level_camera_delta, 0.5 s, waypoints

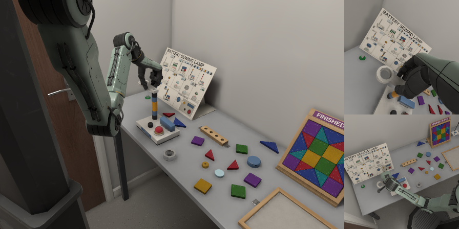R -97 497 1025, 0 100 1, 81 0 59, 23, tips 19 33 149, 31 75 150, 8 76 149, -14 52 68. Base. Camera 704, 1 54 84, 100 -2 0

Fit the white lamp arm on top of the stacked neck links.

R500498499500500500509t500494500i500506500m500506500r500499501 B500500500
